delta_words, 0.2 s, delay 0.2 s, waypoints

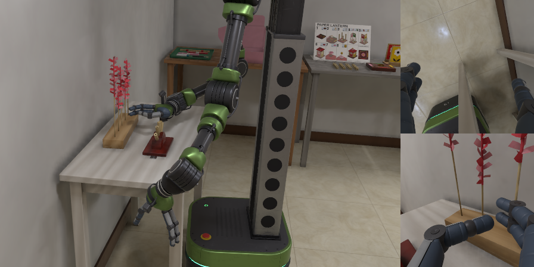R -223 558 1603, -83 0 -56, -56 -1 83, 10, tips 0 22 122, 12 49 147, -12 49 147. L -106 767 1120, -12 99 -2, -85 -9 52, 126, tips 0 75 145, 12 -74 147, -12 -74 147. Camera 1381, 2 36 93, 100 -4 0

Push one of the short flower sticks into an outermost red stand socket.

R left 52 down 10 near 32 tipnear 1 tipright 1 close 1t500500499i500500500m500500500 L down 1 tipaway 0
